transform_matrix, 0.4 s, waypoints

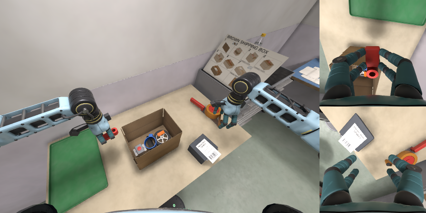R 465 -307 241, -1 0 -100, 100 0 -1, 69, tips 19 -43 131, 19 42 131, -19 43 131, -19 -43 131. L 376 239 242, -1 1 -100, 80 60 0, 25, tips 19 20 129, 19 -21 131, -19 -21 131, -19 20 130. Base. Head 0 50. Camera 131 0 730, 65 0 -76, 0 -100 0
right matrix: 0.000 1.000 -0.006 0.465 1.000 0.000 -0.001 -0.307 -0.001 -0.006 -1.000 0.241; gripper: 0.069; thumb: 0.019 -0.043 0.131; index: 0.019 0.042 0.131; middle: -0.019 0.043 0.131; ring: -0.019 -0.043 0.131
left matrix: -0.598 0.802 -0.005 0.376 0.802 0.598 0.008 0.239 0.010 0.001 -1.000 0.242; gripper: 0.025; thumb: 0.019 0.020 0.129; index: 0.019 -0.021 0.131; middle: -0.019 -0.021 0.131; ring: -0.019 0.020 0.130
base: 0.000 0.000 0.000
head: 0.000 0.865

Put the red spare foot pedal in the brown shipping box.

right matrix: 0.000 1.000 -0.006 0.464 1.000 0.000 -0.001 -0.308 -0.001 -0.006 -1.000 0.241; gripper: 0.070; index: 0.019 0.043 0.131
left matrix: -0.526 0.850 0.000 0.407 0.850 0.526 -0.001 0.059 -0.001 0.000 -1.000 0.246; gripper: 0.011; thumb: 0.019 -0.007 0.117; index: 0.019 0.021 0.103; middle: -0.019 0.021 0.104; ring: -0.019 -0.020 0.105
